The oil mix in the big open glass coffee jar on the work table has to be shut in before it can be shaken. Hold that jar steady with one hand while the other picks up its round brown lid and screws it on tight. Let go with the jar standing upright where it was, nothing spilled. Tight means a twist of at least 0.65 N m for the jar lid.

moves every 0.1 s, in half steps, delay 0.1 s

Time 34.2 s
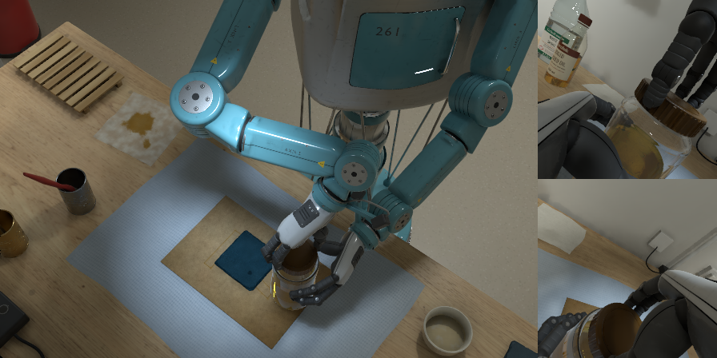C557 R515752374501600500409500459065t514507624i521587625m504587625e473702417 L515772374404528496496500600078t515499624i521406626m504405625e605729447

R499504502502530501500
R502502501502530501500t506541491m501483497
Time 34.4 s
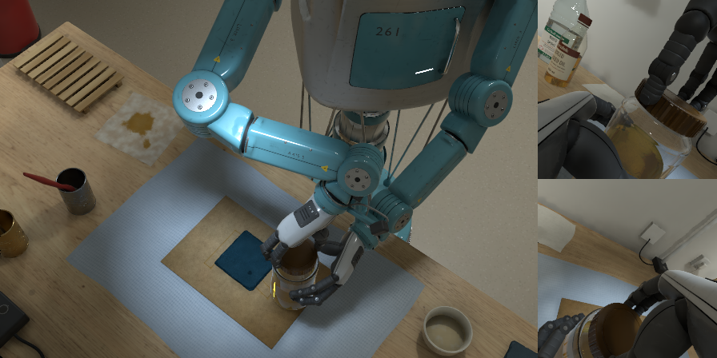C557 R515752374501600499405500468065t513507624i521587625m504587625e475699416 L515772374404528496496500600078t515499624i521406626m504405625e605729447

R502502501502530501500
R499504502500530500500
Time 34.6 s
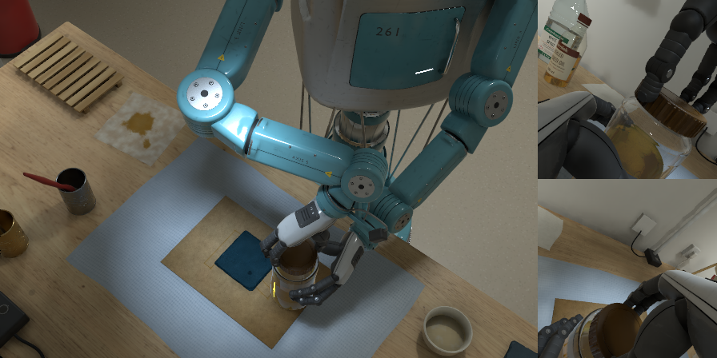C557 R515752374500600499402500478065t512507624i522587625m504588625e476696414 L515772374404528497496500600078t515499624i521406626m504405625e605729446

R499504502500530500500t510541491
R499502502502526501500
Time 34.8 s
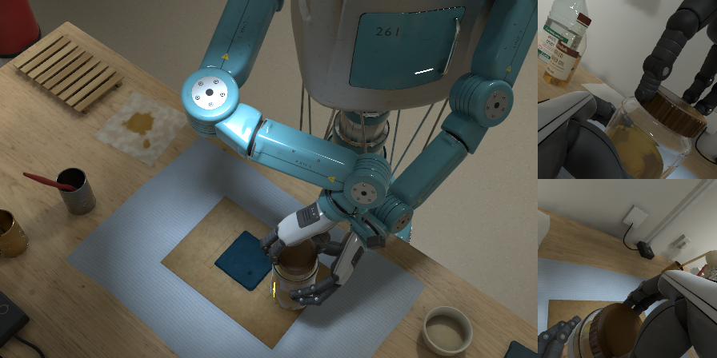C557 R515752374500600499401500488065t510507624i523587625m505588625e478694412 L515772374404528497497500600078t515499624i521406626m504405625e605729446

R502502501502520501500t513541491i496473496
R502504501500516500500
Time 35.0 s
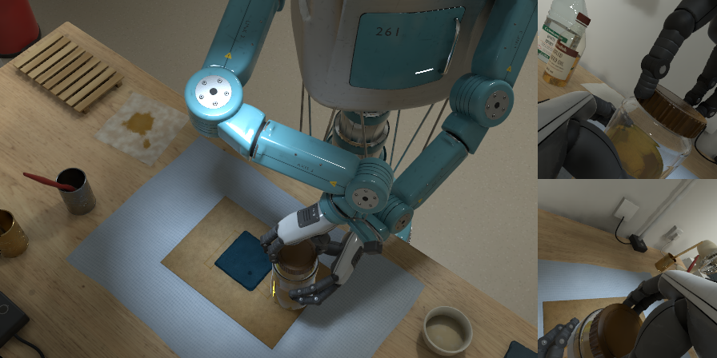C557 R515752374500600499400500496065t509507624i523587625m506588625e480693412 L515772374404528497497500600078t515499624i521406626m504405625e605729446

R500504500501514498500t515541491
R499502502501514498500
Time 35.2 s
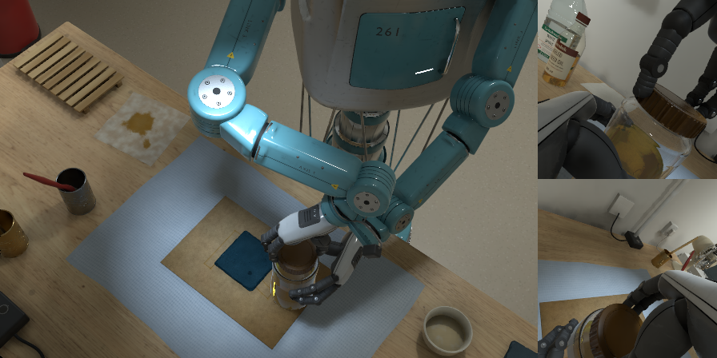C557 R515752374500600499400500500065t509507624i522587625m506588625e480692411 L515772375404528498498500600078t515499624i521406626m504405625e605729446

R500500500500500500500 L500500500500500500500
Rt516542491
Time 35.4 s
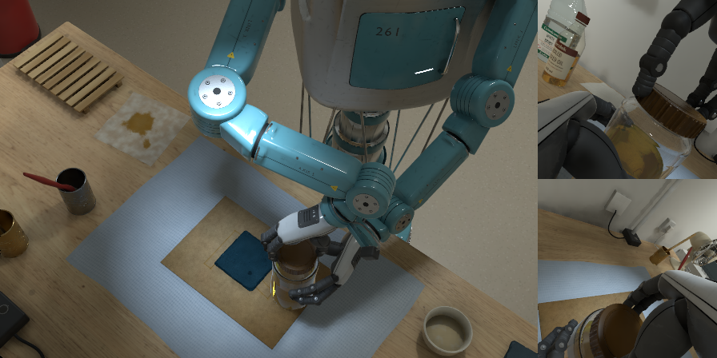C557 R515752374500600499400500503065t510507624i522587625m506588625e481692411 L515772375404528498498500600078t514499624i521406626m504405625e605729446

hold
R501500498500504500500
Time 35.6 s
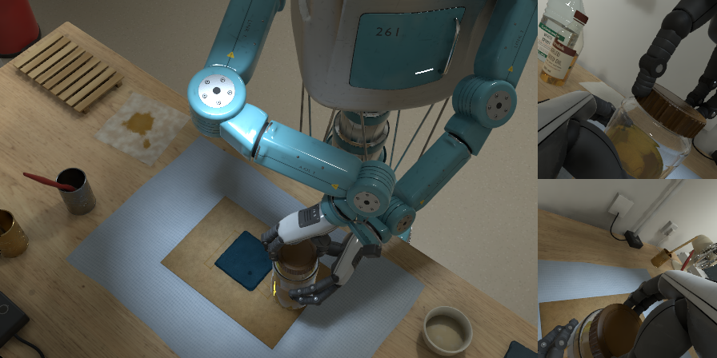C557 R515752374500600499400500500065t512507624i521587625m505588625e480692411 L515772375404528500500499600078t515498624i521406626m504405626e606728445

hold
Rt512534495i498479498m500486498 Lt504467497i499523500m500513499
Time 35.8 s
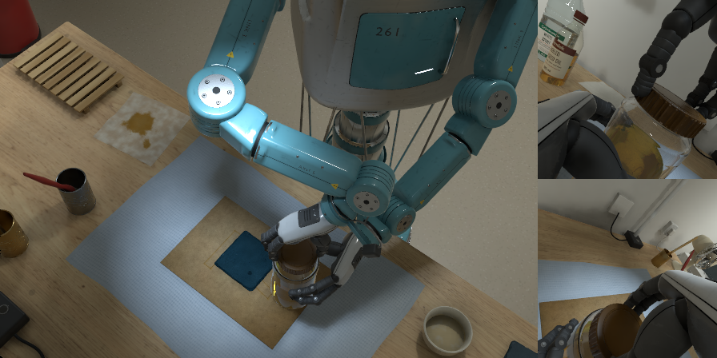C557 R515752374500600499400500499065t513507624i521587625m505588625e480692411 L515772375404528500500499600078t514498624i521406626m504405626e606728445

R499500497500502500500t505513500i499492500m500495500 Lt501487501i500509501m500505500
R499500497500500500500t500499500i500501500m500501500 Lt500501500i500499500m500499500
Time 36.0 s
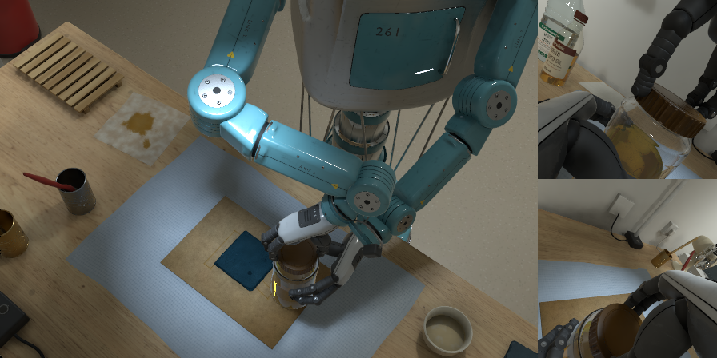C557 R515752374500600499400500499066t513507624i521587625m505588625e480692411 L515772375404528500500499600078t515498624i521406626m504405626e606728445

Rt500499500i500501500 L500500500t500501500i500499500m500499500
Rt501499500i500502500m500502500 Lt500501500i500498500m500498500
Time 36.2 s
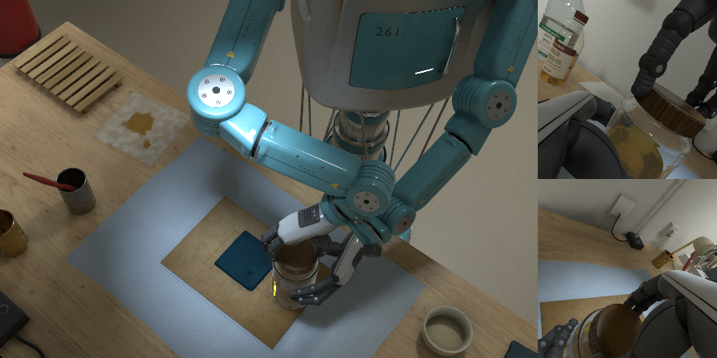C557 R515752374500600499400500498068t512505624i521588625m504588625e480692411 L515772375404528500499499600080t514500624i521405626m504404626e606728445

Rt501499500i500502500m500502500 Lt500501500i500498500m500498500
R500500500500500500500t501496500i500505500m500505500 L500500500t500505500i500495500m500495500
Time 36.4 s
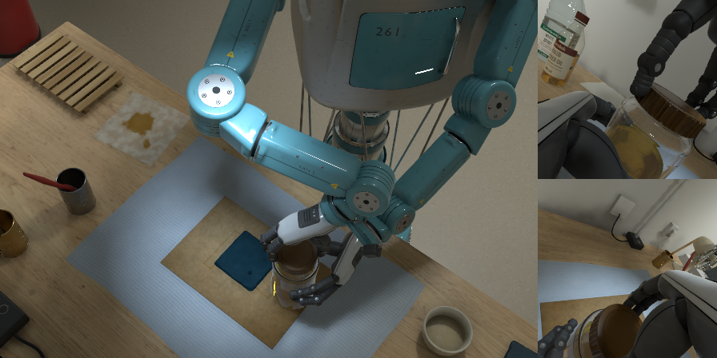C557 R515752374500600499400500499070t512504624i521589625m504589625e480692411 L515772375404528499498500600083t514501624i521403625m504403626e606729445

R500498500t502491500i500510500m500511500 L504498500t501511499i500493499m500491500
R500494500t502487499i500513499m500514500 L509496499i500494499
